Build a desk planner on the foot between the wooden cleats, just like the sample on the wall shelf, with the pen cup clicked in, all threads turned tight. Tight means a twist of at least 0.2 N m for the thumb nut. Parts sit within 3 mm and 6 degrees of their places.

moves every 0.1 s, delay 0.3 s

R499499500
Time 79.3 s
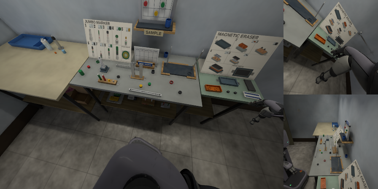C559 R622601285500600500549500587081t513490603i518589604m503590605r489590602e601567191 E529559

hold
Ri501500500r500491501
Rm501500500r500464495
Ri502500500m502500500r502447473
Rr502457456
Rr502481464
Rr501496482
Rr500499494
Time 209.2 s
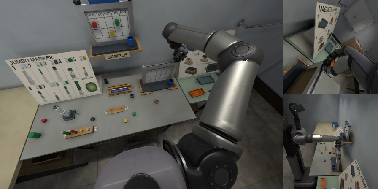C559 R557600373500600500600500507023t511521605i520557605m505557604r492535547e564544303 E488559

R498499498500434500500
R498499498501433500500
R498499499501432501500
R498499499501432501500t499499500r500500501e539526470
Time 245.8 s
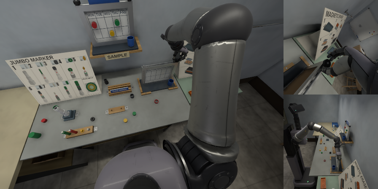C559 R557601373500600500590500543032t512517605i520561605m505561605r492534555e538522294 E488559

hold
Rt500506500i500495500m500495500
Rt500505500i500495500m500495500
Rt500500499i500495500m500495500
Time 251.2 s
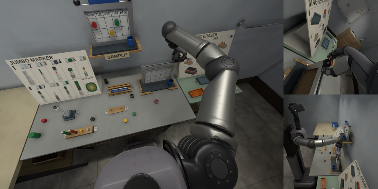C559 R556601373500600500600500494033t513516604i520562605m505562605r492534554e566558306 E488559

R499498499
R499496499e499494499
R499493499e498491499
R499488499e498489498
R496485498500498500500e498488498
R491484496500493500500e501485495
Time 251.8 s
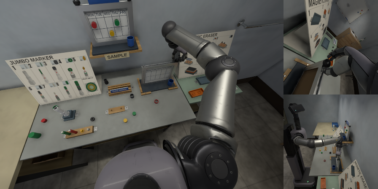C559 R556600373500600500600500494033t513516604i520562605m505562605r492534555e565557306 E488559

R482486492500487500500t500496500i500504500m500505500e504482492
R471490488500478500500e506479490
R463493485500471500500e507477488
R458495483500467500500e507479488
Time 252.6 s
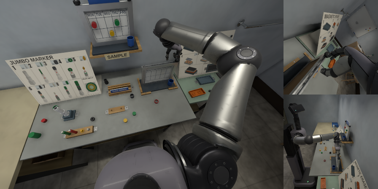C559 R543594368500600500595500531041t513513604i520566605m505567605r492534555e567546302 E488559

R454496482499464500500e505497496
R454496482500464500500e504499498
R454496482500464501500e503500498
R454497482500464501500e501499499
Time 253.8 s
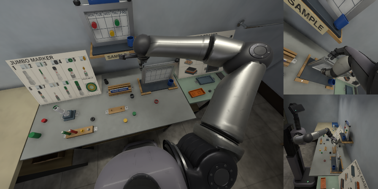C559 R495594350500600500500500600041t513513604i520566605m505567605r492534555e566542300 E488559

R446527463500478500500e469506514
R446527463500478501500e466507514
R447527463499477501500e465509513
R448528463499475500500e464511512
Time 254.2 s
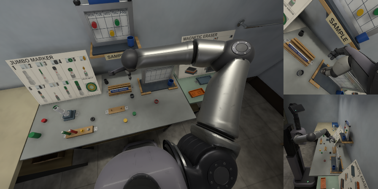C559 R480601340501600500477500597041t513513604i520566605m505567605r492534555e560543304 E488559

R448529463500472500500e464514511
R449530463500469500500e464517510
R449531463500468501500
R450531463500467501500
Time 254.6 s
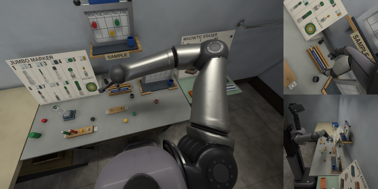C559 R460612326501600500448500585041t513513604i520566605m505567605r492534555e545547309 E488559

R450531463500467501500
R450531464500466500500
R450530464500467500500e456524499
R451530465500468501500
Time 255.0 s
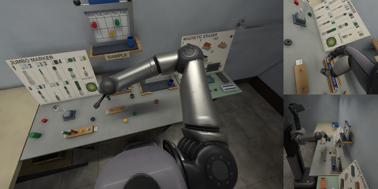C559 R445621316500600500423500564041t513513604i520566605m505567605r492534555e536551311 E488559

R456527468500471501500
R465521475500477501500
R476514483500484501500
R487507490
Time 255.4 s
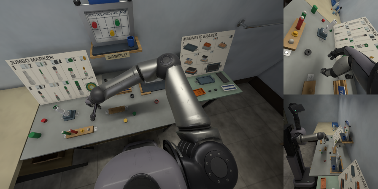C559 R427633303501600500404501527041t513513604i520566605m505567605r492534555e518560311 E488559

hold
hold
hold
hold
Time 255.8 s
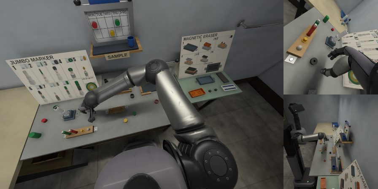C559 R421636299500600500401500514041t513513604i520566605m505567605r492534555e512563309 E488559

hold
R500500500
hold
hold
R501500500
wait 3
R499504496
R499510492
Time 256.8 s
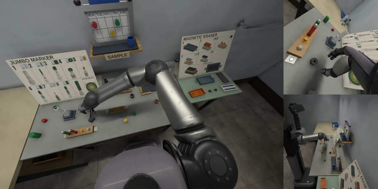C559 R421636299500600500401500514041t513513604i520566605m505567605r492534555e512563309 E488559

R498518488
R498523485t500504500i500496500m500496500
R498524487t500505500i500498500m500498500
R498523489t500507500i500498500m500498500r500500498
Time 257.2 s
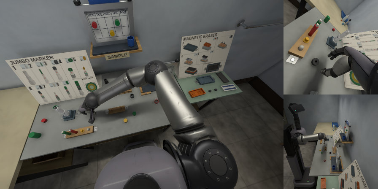C559 R421639297500600500401500514041t513513604i520566605m505567605r492534555e511565309 E488559

R499518493i500495500m500495500r500499500e496515499
R499513495t500504500r500500501e497512499
R500508497t499504500i500495500m500495500e498507500
Rt499504500i500495500m500495500e501504500
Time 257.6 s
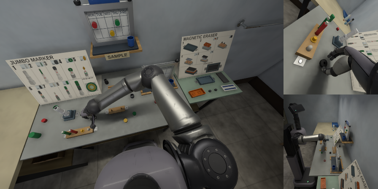C559 R421647293500600500401500514031t513519605i520563605m505563605r492534554e509570308 E488559

Rt500504500i500495500m500495500
Rt500504500i500495500m500495500
Rt500502500i500499500m500499500
Rt501506498i500498499m500499499r500500498
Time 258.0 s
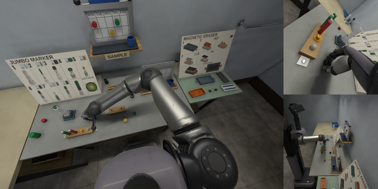C559 R421649293500600500401500514022t512522605i520557606m505557605r492534556e509571308 E488559

hold
Rt501508498i500495499m500496499r500500497
hold
Rt500506499i499495499r500500498
Rr500500498
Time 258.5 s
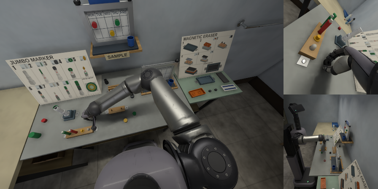C559 R421649293500600500401500514020t513524604i520556605m505557605r492534554e509572308 E488559

hold
R500498500
R500496500r500501498
R500492500
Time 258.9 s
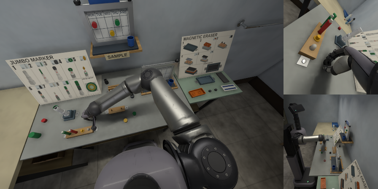C559 R421649293500600500401500514020t512523605i520555605m505556605r492534551e509572308 E488559

R500488499
R503483502500499500500
R508478508500498500500
R517474516500497500500
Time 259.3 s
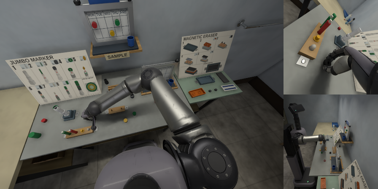C559 R421648293500600500401500514020t512523605i520555605m505556605r492535549e509571308 E488559

R526469526500495500500e533476509
R534466533500494500500
R538464538500494500500
R540464539500493500500
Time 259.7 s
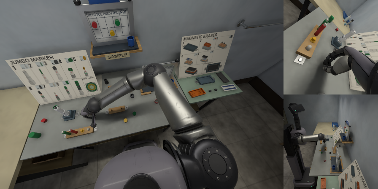C559 R424640296500600500401500511020t512523605i520555605m505556605r492535549e515564310 E488559

R540464540500493500500e551493505
R541464540500493499500e551500503
R541464540500492499500e548505501
R542465540500491500500e543508499
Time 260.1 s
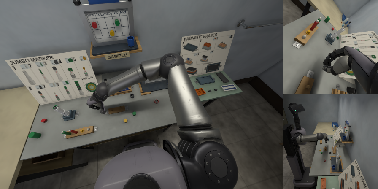C559 R436629309500600500400500504020t512523605i520555605m505556605r492535549e531557313 E488559

R542467541500490500500
R543469541500488500500
R543470542500487500500t502507499
R544471542500486500500
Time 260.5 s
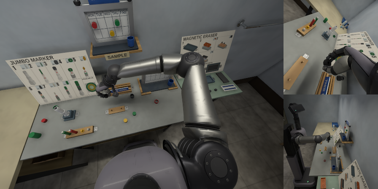C559 R450617322500600500400500495020t512523605i520555605m505556605r492535549e546560312 E488559

R544472542501486500500
R545473541501485499500e507503499
R546475539500484499500e503503499
R549478536500483499500e501504500
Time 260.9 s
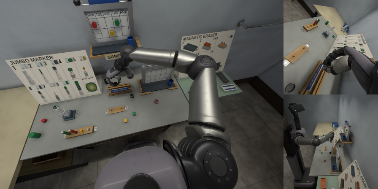C559 R465607336500600499402500481020t513523605i520555605m505555605r492535549e554561311 E488559

R553482533500481500500
R555485530500480500500
R555488528500480500500t500508498i499497499
R548490523500482499500
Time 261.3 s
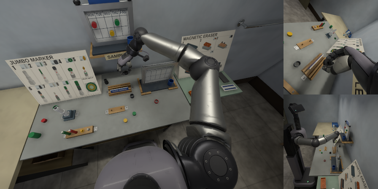C559 R481600350500600500407500463020t513523605i520555605m505555605r492535549e555562311 E488559

R537492518501486499500
R523495511501491499500
R511497505
R504498501
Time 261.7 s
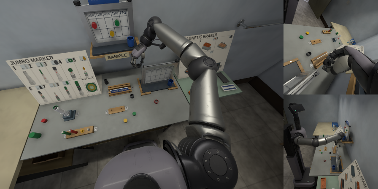C559 R497596358499600499416499446020t513523605i520555605m505555605r492535549e553562311 E488559

hold
hold
hold
hold
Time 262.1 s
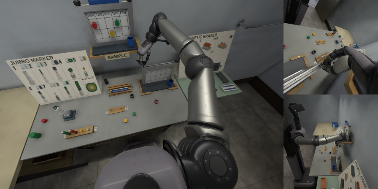C559 R503595361499600500420499439020t513523605i520556605m505556605r492535549e550561312 E488559

hold
R498499498t499507498
hold
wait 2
R498499499
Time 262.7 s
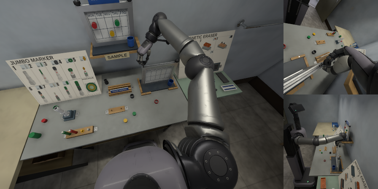C559 R503595361500600500421500439020t512523605i520555605m505556605r492535549e550561312 E488559

R498500499
R498501499
R498503499
R498505499
R498507499
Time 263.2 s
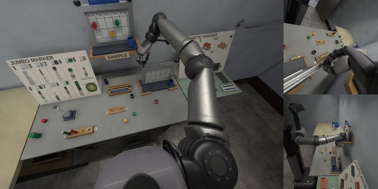C559 R502595361500600500420500439020t512523604i520555605m505556606r492535549e550561312 E488559

R498509499
R499510499
R500509499
R500509499
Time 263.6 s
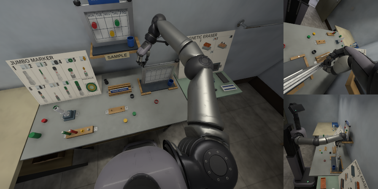C559 R502597361500600500420500439020t512523604i520555605m505556606r492535549e550562312 E488559

R500508499t502507499i500497500
hold
Rm500495498
Rt501503499i500496499
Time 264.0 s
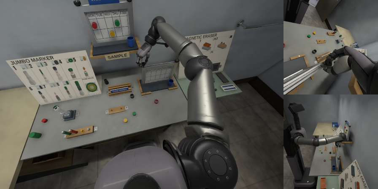C559 R502600361500600500421500439018t511525604i519555605m505556605r492535549e551563312 E488559

hold
Rt500504499m500496499
R500499500500511500500t500508498i499495499m500495498
R500499500500531500500t501514496i499493498m500492497e536502489
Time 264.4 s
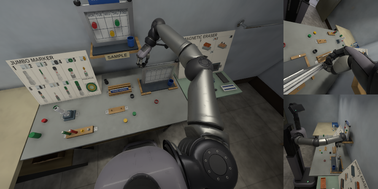C559 R502601361500600500420500439017t513526604i520555606m505555605r492535549e551563312 E488559

R501499500500550500500r500501499
R501499499500560500500i498492498m499492497r500501498
R501498498500564501500i498492497m499492497e553491474
R500498498500565501500
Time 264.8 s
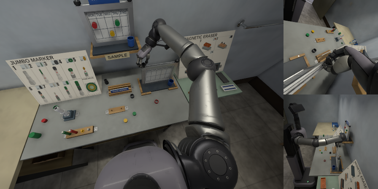C559 R502601361501600500410501455011t513530603i520553605m506554605r492535549e560563310 E488559

R500497497501565502500m500493497e533483477
R500497497501564502500i499492498
R498497496501564502500t502509497i500497500m500498500e510479488
R496497498501564502500t502507498i500497500e498478495
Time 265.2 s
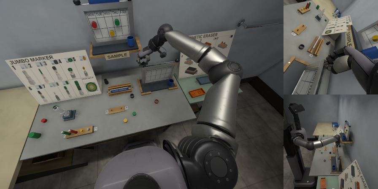C559 R502601362502600499403502526007t512531603i519551604m505551604r492536547e575559301 E488559

R496497499501565501500i500496499e487479502
R496497500502565501500t503507498i499495499m500499500e476478508
R496498500502566500500t504508498m500498500e466479513
R497498501502567500500t503509497e457481516
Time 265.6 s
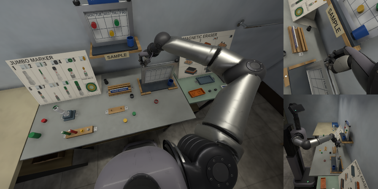C559 R503601361501600498446502584000t511535602i519547604m505546602r492536547e575552299 E488559

R498498501502567499500m500498500
R498498501502567499500t504510496i500496498m500498499e447490516
R499498501502566499500t503505498i500498499
R499498501501566499500t501500500i500501500m500501500
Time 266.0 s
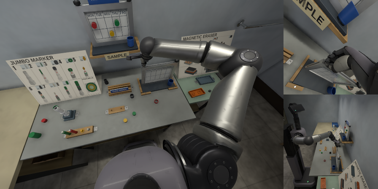C559 R502601361499600498517502598000t510536602i519545604m505545603r492536547e563546304 E488559

R499498500501547499500t501498501i500503501m500502501e457496507
R499498500501508499500t502497501i500504501m500504501
R500498499501471499500t502497500i500505500m500505500
R501498499500447500500t501492500i500508500m500509500r500499502e542494488
